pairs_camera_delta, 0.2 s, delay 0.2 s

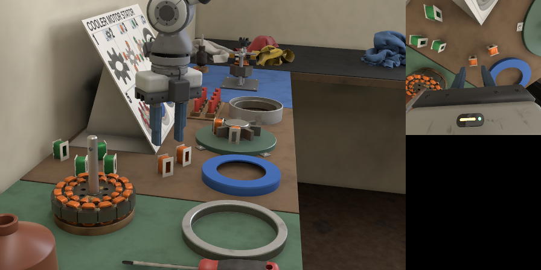R -64 2 861, -5 94 35, 83 -15 53, 36. Camera 382, 5 -94 -34

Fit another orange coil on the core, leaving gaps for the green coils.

position x=-1 y=+18 z=+9 rotation rx=+0.1 ry=-2.1 rz=-0.7
